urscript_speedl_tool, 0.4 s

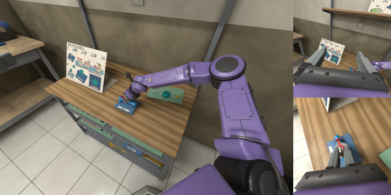R -119 514 514, -44 80 40, 67 0 74, 17. L -381 129 256, 7 7 99, 100 3 -7, 94. Base. Head -25 46. Camera 611, 0 72 70, 100 0 0

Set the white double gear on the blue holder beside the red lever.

speedl(in_tool([-0.008, -0.001, 0.013, 0.00, 0.00, 0.00]), a=5) # right
rq_move(224) # right
speedl(in_tool([0.000, 0.000, 0.000, 0.00, 0.00, 0.00]), a=5) # left
rq_move(0) # left
set_base([0.000, 0.000, 0.000])
set_head([0.00, 0.00])
